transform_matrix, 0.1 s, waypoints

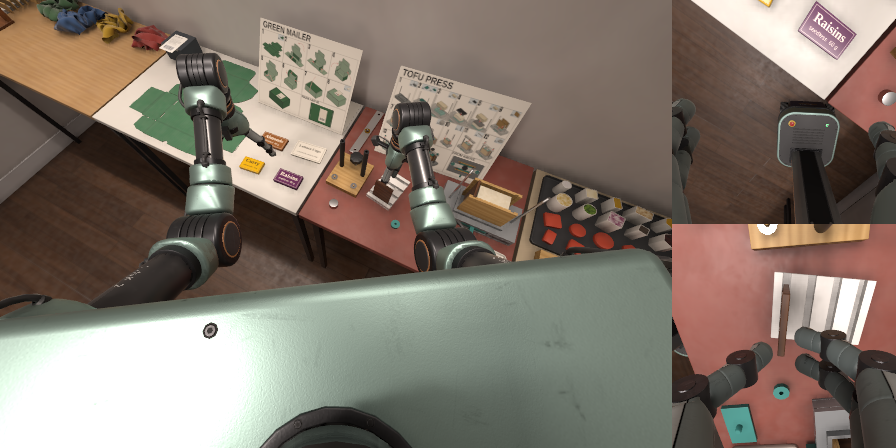R 544 -222 157, 0 2 -100, 80 -60 -1, 16, tips 0 -17 145, 12 16 147, -12 16 147. L 590 195 265, 0 0 -100, 0 -100 0, 126, tips 0 75 145, 12 -74 147, -12 -74 147. Base. Camera 114 -5 832, 39 -4 -92, -11 -99 0
right matrix: 0.604 0.797 0.000 0.544 0.797 -0.604 0.022 -0.222 0.018 -0.013 -1.000 0.157; gripper: 0.016; thumb: 0.000 -0.017 0.145; index: 0.012 0.016 0.147; middle: -0.012 0.016 0.147
left matrix: 1.000 0.001 -0.002 0.590 0.001 -1.000 0.000 0.195 -0.002 0.000 -1.000 0.265; gripper: 0.126; thumb: 0.000 0.075 0.145; index: 0.012 -0.074 0.147; middle: -0.012 -0.074 0.147
base: 0.000 0.000 0.000

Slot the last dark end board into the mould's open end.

right matrix: 0.689 0.725 0.003 0.545 0.725 -0.689 0.003 -0.218 0.004 0.000 -1.000 0.148
left matrix: 1.000 0.001 -0.001 0.590 0.001 -1.000 0.000 0.194 -0.001 0.000 -1.000 0.265
